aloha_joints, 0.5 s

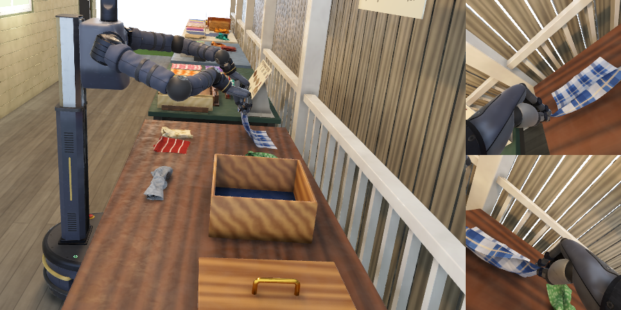R joints 69 29 -79 97 20 -73 75, 650 -82 162, 30 0 -95, 95 -2 30, 0, tips 15 42 125, 25 50 126, 3 44 123, -10 43 56, -22 42 51. L joints 82 36 -89 87 54 -65 58, 658 160 162, -1 0 -100, -100 2 1, 0, tips 13 -41 126, 23 -48 125, 5 -47 126, -10 -43 56, -22 -42 51. Torso joints 694. Base. Camera 325 -2143 686, 13 93 -33, 99 -11 8
[1.439, 0.636, -1.545, 1.525, 0.939, -1.128, 1.007, 0.00, 0.013, -0.041, 0.126, 0.023, -0.048, 0.125, 0.005, -0.047, 0.126, -0.010, -0.043, 0.056, -0.022, -0.042, 0.051, 1.205, 0.510, -1.386, 1.700, 0.356, -1.276, 1.301, 0.00, 0.015, 0.042, 0.125, 0.025, 0.050, 0.126, 0.003, 0.044, 0.123, -0.010, 0.043, 0.056, -0.022, 0.042, 0.051, 0.694, 0.000, 0.000, 0.000]

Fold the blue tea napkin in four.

[1.362, 0.694, -1.569, 1.664, 0.890, -1.154, 1.097, 0.00, 0.017, -0.065, 0.117, 0.021, -0.040, 0.121, 0.005, -0.038, 0.120, -0.010, -0.042, 0.056, -0.022, -0.042, 0.051, 1.086, 0.560, -1.461, 1.857, 0.135, -1.328, 1.451, 0.00, 0.016, 0.061, 0.117, 0.021, 0.039, 0.121, 0.005, 0.039, 0.120, -0.010, 0.043, 0.056, -0.021, 0.042, 0.051, 0.695, 0.000, 0.000, 0.000]
